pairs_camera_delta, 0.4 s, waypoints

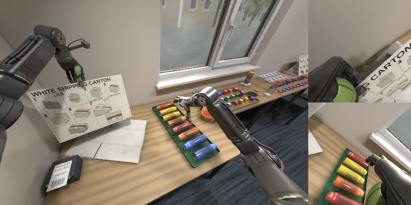R 166 59 625, -2 75 66, -34 -63 70, 96, tips 15 -36 106, 21 129 107, 4 130 108, -13 131 105, -31 125 83. L -379 -97 544, 11 92 38, 37 32 -87, 0, tips 15 -38 123, 21 -50 125, 3 -49 124, -13 -47 122, -27 -48 109. Base. Head -5 38. Camera 669, 0 -79 -62

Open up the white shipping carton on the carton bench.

R: position x=-30 y=+13 z=+2 rotation rx=-4.5 ry=+1.7 rz=-0.5 thumb thumb_x=+0 thumb_y=+10 thumb_z=+9 index index_x=+0 index_y=-12 index_z=+10 middle middle_x=+0 middle_y=-12 middle_z=+10 ring ring_x=+0 ring_y=-12 ring_z=+10 little little_x=+3 little_y=-9 little_z=+10 | L: position x=+1 y=+0 z=-3 rotation rx=+0.0 ry=+0.0 rz=+0.0 thumb thumb_x=+1 thumb_y=-31 thumb_z=-15 index index_x=-2 index_y=+24 index_z=-14 middle middle_x=+2 middle_y=+7 middle_z=-4 ring ring_x=+0 ring_y=+3 ring_z=-2 little little_x=-1 little_y=-1 little_z=+1 | head pan=-0.1 tilt=+0.0
